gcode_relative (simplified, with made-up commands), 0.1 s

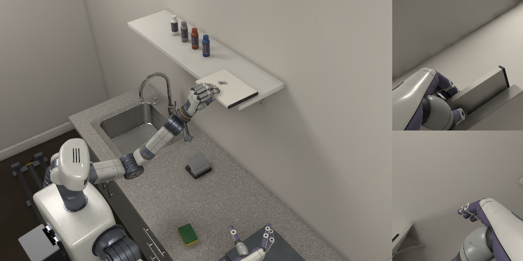R 405 -466 541, 65 75 11, 75 -66 -2, 96, tips 15 -12 123, 21 106 124, 4 106 125, -13 107 122, -28 104 102. L 688 -26 688, 91 -36 20, 26 12 -96, 6, tips 15 -37 123, 20 -59 126, 5 -56 126, -12 -55 122, -27 -55 108. Base. Camera -139 -885 1572, 47 57 -67, 74 -67 -4

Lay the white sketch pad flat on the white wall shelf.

T2 G91 G1 X-0.2 Y-0.3 Z-0.4 A0.0 B0.2 C0.0 S0.0
T2 M100 (thumb) 0.3 15.1 7.5
T2 M100 (index) 0.4 -12.4 6.4
T2 M100 (middle) -0.1 -5.0 3.0
